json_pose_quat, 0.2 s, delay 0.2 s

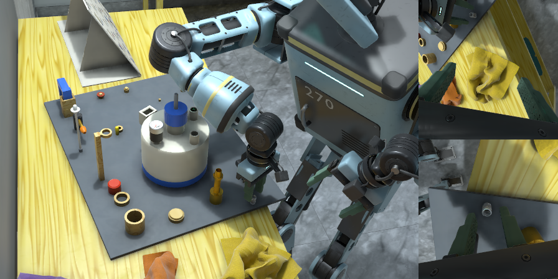R 337 -42 871, 0 -1 -100, 100 6 0, 34. L 343 166 1032, 16 -50 -85, -25 81 -52, 90. Base. Camera 1127 541 1911, -54 -52 -67, -73 68 6
{"right": {"position": [0.337, -0.042, 0.871], "rotation": [0.004, 0.684, 0.729, -0.001], "gripper": 0.034}, "left": {"position": [0.343, 0.166, 1.032], "rotation": [0.041, -0.145, 0.951, -0.269], "gripper": 0.090}, "base": [0.000, 0.000, 0.000]}

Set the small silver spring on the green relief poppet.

{"right": {"position": [0.335, -0.040, 0.856]}}
